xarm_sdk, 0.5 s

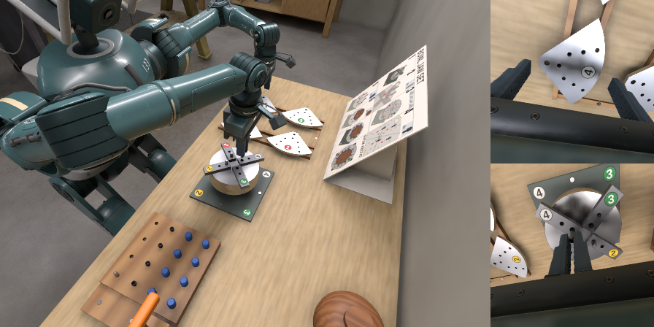R 413 15 134, 0 0 -100, 0 -100 0, 6. L 331 365 58, 0 1 -100, 1 -100 -1, 110. Base. Camera 592 -429 617, -24 62 -75, 91 41 5
right.set_servo_cartesian([412.6, 14.5, 134.3, 179.8, 0.2, 0.0])
right.set_gripper_position(50)
left.set_servo_cartesian([331.1, 365.4, 57.9, -179.6, -0.1, 0.5])
left.set_gripper_position(850)
base.move(0.0, 0.0, 0.0)

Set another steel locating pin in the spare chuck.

right.set_servo_cartesian([412.7, 13.5, 129.7, 179.8, 0.0, -0.1])
right.set_gripper_position(4)
left.set_servo_cartesian([331.0, 365.3, 57.9, -179.7, -0.1, 0.5])
